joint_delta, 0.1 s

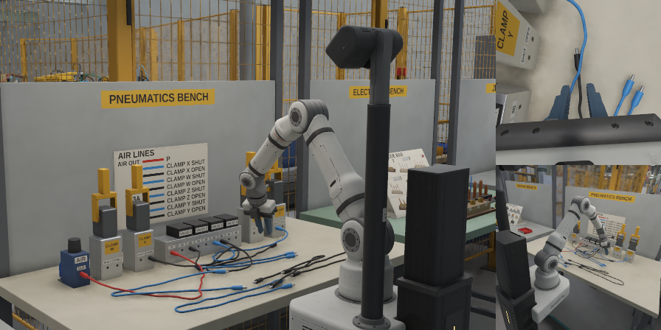R joints 8 35 98 -33 42 88, 638 -165 79, 11 -38 -92, -95 -30 1, 24. Torso joints 479. Base. Camera -955 1321 633, 74 -65 -15, -66 -75 0

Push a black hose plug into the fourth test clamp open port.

R497494502556508459500 B500500500
